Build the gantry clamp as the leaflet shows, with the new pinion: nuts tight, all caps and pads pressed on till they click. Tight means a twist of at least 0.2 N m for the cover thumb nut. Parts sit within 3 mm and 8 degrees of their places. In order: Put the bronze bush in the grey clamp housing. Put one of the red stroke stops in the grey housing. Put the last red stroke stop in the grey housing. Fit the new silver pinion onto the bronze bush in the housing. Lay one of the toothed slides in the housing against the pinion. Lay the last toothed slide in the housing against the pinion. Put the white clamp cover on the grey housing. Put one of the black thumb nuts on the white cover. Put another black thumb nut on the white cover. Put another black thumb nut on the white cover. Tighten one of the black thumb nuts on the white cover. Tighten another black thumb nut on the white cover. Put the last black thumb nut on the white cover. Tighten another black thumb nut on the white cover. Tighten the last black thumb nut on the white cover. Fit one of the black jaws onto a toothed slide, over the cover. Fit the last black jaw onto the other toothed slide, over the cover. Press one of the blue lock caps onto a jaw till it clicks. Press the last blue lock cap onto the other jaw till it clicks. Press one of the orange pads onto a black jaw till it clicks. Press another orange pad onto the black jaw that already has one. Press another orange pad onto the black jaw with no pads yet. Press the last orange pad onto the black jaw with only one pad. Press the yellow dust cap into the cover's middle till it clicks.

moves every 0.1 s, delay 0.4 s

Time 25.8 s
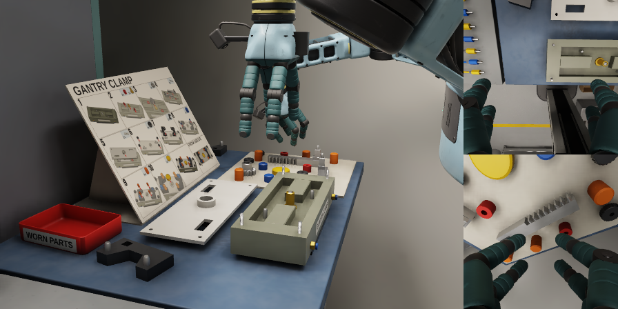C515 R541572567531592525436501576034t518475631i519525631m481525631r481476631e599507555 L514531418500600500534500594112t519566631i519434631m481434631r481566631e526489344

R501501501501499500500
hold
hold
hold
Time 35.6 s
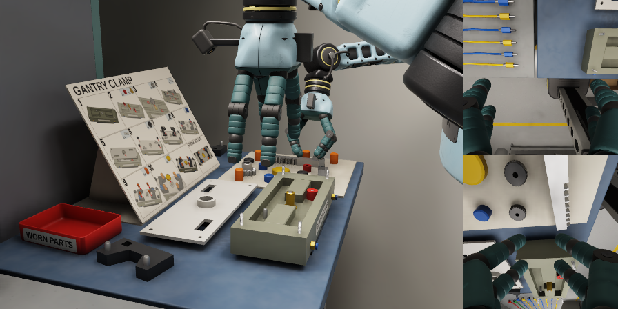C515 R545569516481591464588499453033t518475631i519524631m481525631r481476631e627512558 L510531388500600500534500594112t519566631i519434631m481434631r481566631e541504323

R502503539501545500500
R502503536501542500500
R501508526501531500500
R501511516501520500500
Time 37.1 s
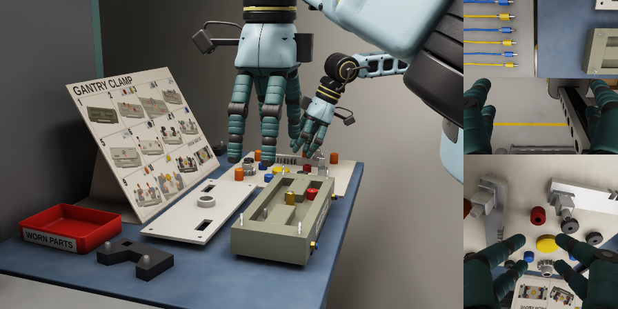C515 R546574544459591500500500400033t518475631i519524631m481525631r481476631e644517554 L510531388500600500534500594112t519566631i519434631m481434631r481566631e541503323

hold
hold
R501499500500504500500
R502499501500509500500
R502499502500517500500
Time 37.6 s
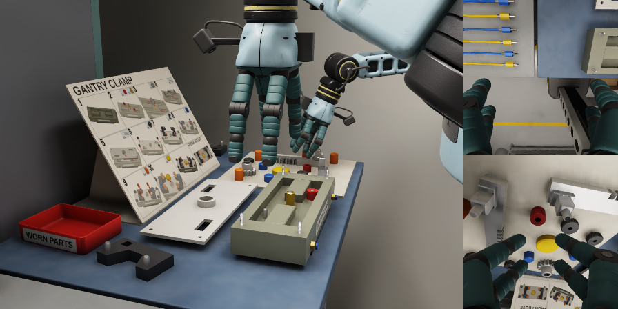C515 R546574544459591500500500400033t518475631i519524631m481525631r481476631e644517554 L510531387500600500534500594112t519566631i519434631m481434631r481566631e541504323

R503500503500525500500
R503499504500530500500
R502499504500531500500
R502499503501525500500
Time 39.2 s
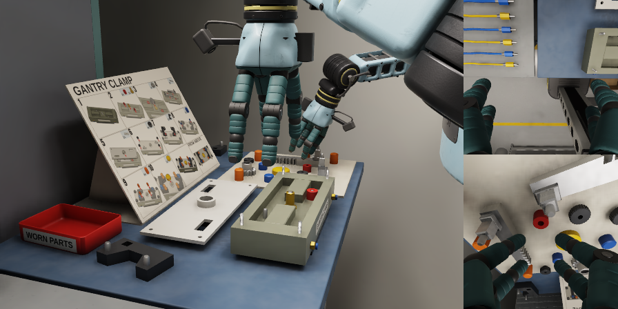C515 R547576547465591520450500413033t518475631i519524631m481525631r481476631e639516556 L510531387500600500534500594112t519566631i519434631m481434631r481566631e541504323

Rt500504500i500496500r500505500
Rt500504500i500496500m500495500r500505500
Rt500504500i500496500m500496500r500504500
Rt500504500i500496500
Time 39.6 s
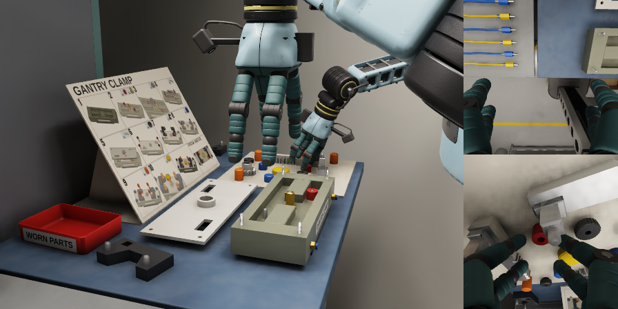C515 R547584547465591520450500413030t518477631i519523631m481523631r481478631e638517556 L510531388500600500534500594112t519566631i519434631m481434631r481566631e541504323

Ri500496499m500496499r500505499
Rt500507498i500489496m500489496r500512496
Rt500511495i500482492m500482492r500518492
Ri500483493
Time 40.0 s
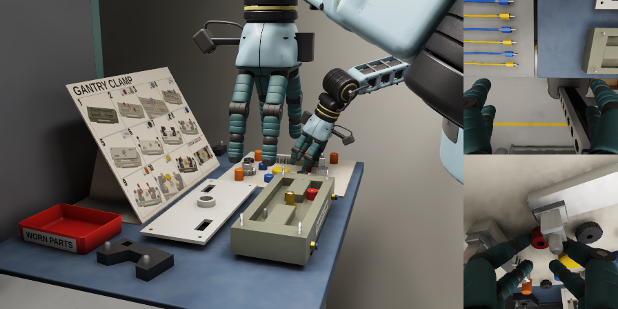C515 R547584547465591520450500413021t518481631i519519631m481518631r481482631e638517556 L510531387500600500534500594112t519566631i519434631m481434631r481566631e541504323

R500498499t500510496m500491496r500509496
R500491499i500483493
R500481498500499500500
R499466492500493500500
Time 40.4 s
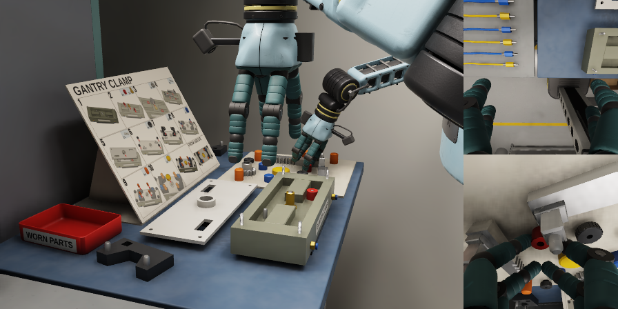C515 R547584547465591520450500413016t518484630i519516630m481507627r481494627e638517556 L510531388500600500534500594112t519566631i519434631m481434631r481566631e541504323

R496456483500484500500
R493460471500472500500
R490472460500461500500
R487484454500454500500
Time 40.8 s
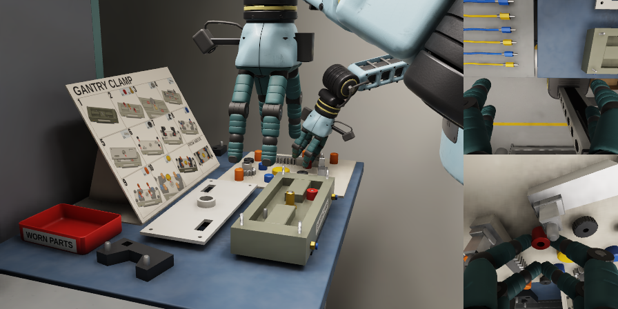C515 R547580546465591520451500413016t518484630i519516630m481507627r481495627e639517556 L510531388500600500534500594112t519566631i519434631m481434631r481566631e541504323

R486490450500451501500
R486493450500450501500
R486494449500450501500
R486494449499449500500e461491504
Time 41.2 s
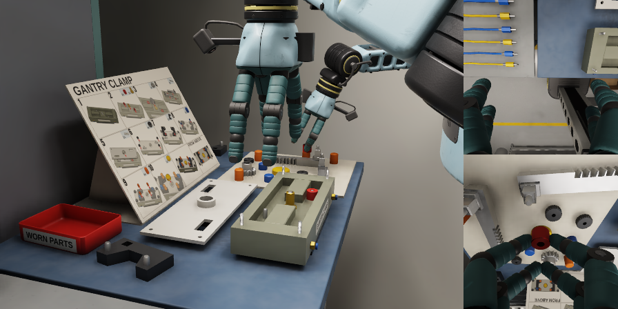C515 R545569538461592510476500403016t518484630i519516630m481507627r481495627e639515556 L510531387500600500534500594112t519566631i519434631m481434631r481566631e541504323

R485494448499449500500e455488503
R485494448499450500500
R485495449500450500500
R485494449499450500500
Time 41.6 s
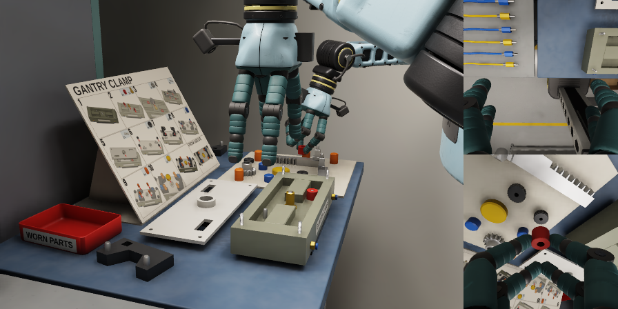C515 R539566519463592485540501409016t518484630i519516630m481507627r481495627e631514558 L510531388500600500534500594112t519566631i519434631m481434631r481566631e541504323

R485494448499450500500
R485494448499450501500
R485494447499450501500
R485494447499451501500e435496465
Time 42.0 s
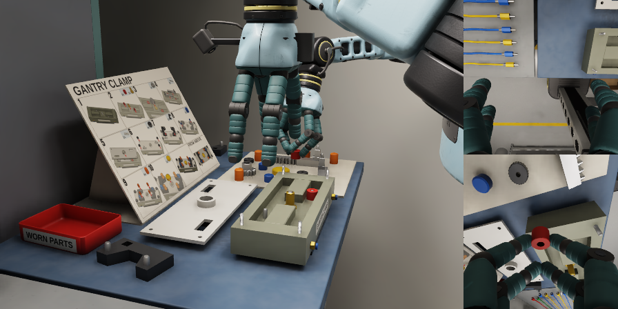C515 R534564501479592466585500448016t518484630i519516630m481507627r481495627e614510558 L510531387500600500534500594112t519566631i519434631m481434631r481566631e541503323

R486494447499451500500
R486494447500451501500
R486494447499451501500
R486494447499451501500
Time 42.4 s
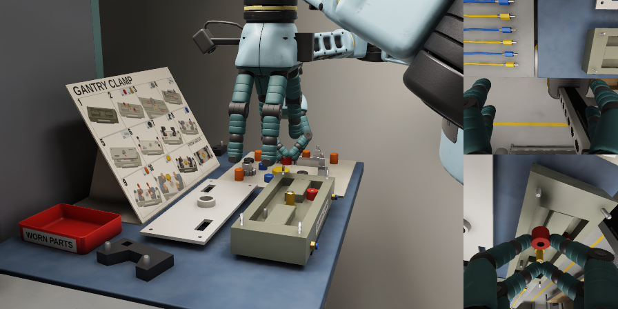C515 R529562485500592460600499498016t518484630i519516630m481507627r481495627e591509552 L510531387500600500534500594112t519566631i519434631m481434631r481566631e541503323

R487497448499452501500
R488508453500456501500
R491521461500463501500
R495527475500476501500
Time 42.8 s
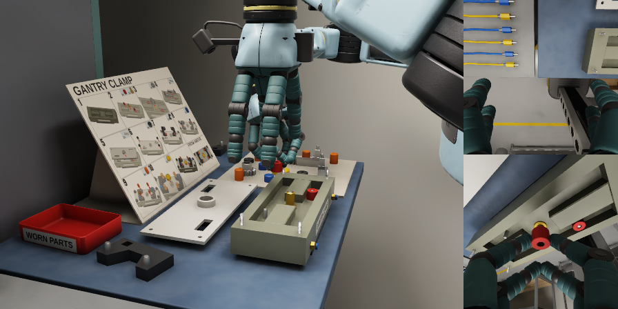C515 R523560465525591468580499560016t518484630i519516630m481507627r481495627e569508536 L510531387500600500534500594112t519566631i519434631m481434631r481566631e541504323

R498527488500488501500
R500518498
hold
R501502501
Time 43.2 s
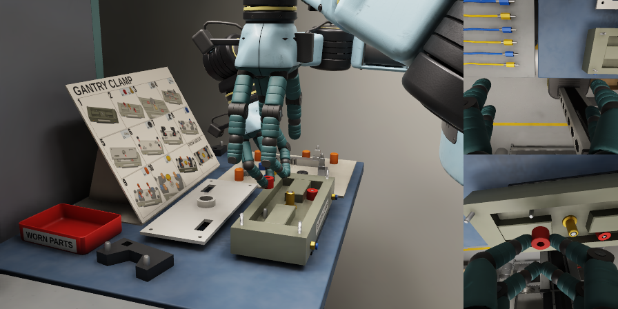C515 R519564449538591484540499591016t518484630i519516630m481507627r481495627e555510512 L510531387500600500534500594112t519566631i519434631m481434631r481566631e541504323

hold
R501500500500500501500
hold
hold
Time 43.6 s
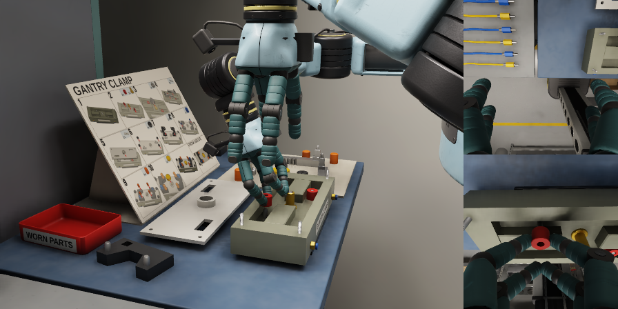C515 R519570447539591486534500594016t518484630i519516630m481507627r481495627e554514507 L510531387500600500534500594112t519566631i519434631m481434631r481566631e541503323

R501500501500500500500
R501500501500500498500
R501502500
R501504500
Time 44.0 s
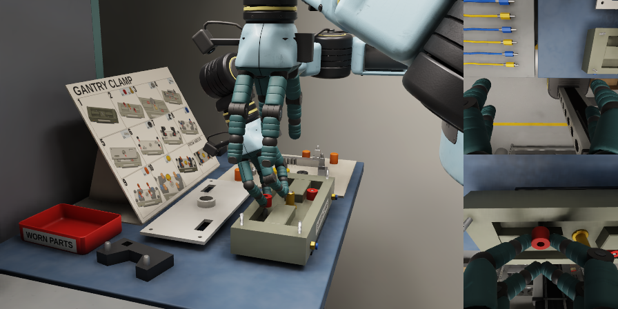C515 R518570447538591486534500594016t518484630i519516630m481507627r481495627e554514507 L510531387500600500534500594112t519566631i519434631m481434631r481566631e541504323

R501506501
R501506501
R502506501
R502507501
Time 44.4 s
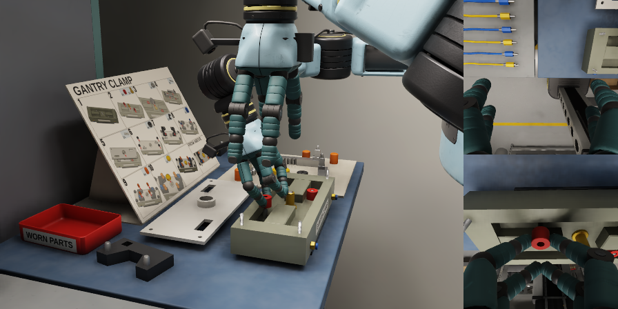C515 R518570447540591486534499594016t518484630i519516630m481507627r481495627e553514506 L510531387500600500534500594112t519566631i519434631m481434631r481566631e541504323

R502507501
R501507501
R501506501
R501506500
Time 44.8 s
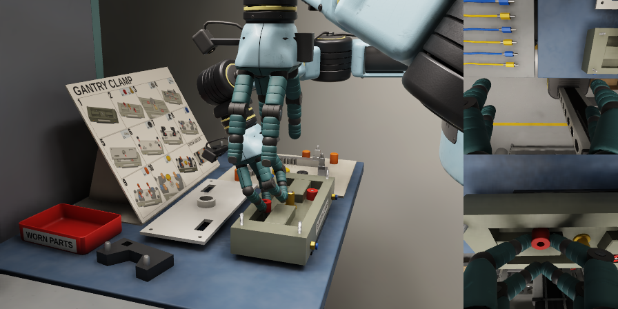C515 R518573447540591486534499594016t518484630i519516630m481507627r481495627e553515506 L510531387500600500534500594112t519566631i519434631m481434631r481566631e541504323

R501505500
hold
hold
hold
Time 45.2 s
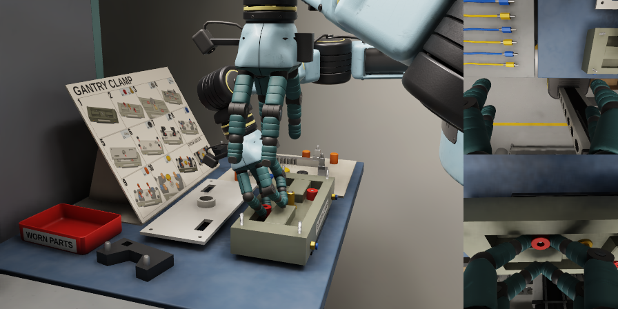C515 R518575447540591486534499594016t518484630i519516630m481507627r481495627e553517506 L510531387500600500534500594112t519566631i519434631m481434631r481566631e541504323

Rt500505498i500491497m500496498r500504498
Rt501500500i500501500m500499500r500499500
R502499501t500498500i500502500m500502500r500498500
R502498501t500496500i500504500m500504500r500496500
R501491501t500493500i500506500m500510501r500489501
R501482504t500497500i500503500m500508502r500491502
R501472516500502501500t500495501i500506501m500513503r500486503
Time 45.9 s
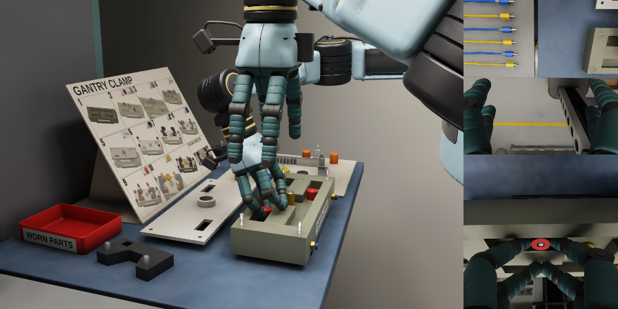C515 R518576447540591486534499594017t518483630i519517630m481507627r481494627e553517506 L510531387500600500534500594112t519566631i519434631m481434631r481566631e541504323

R500467532501505503500t500496501m500511503r500489502
R499476552502507505500m500509502
R498488567503509506500r500495501
R498499575503510507500m500503500e527491552
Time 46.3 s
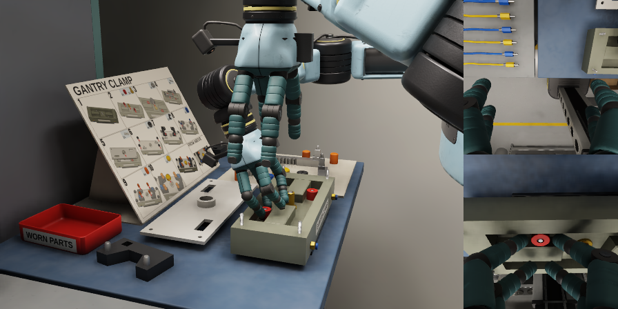C515 R518574447540591486534499594028t518478630i519522630m481514628r481486629e553516506 L510531387500600500534500594112t519566631i519434631m481434631r481566631e541504323

R498504578504511507500m500502500
R498506578504511507500r500499500
R498506578505510507500r500499500
R498506578505510507500
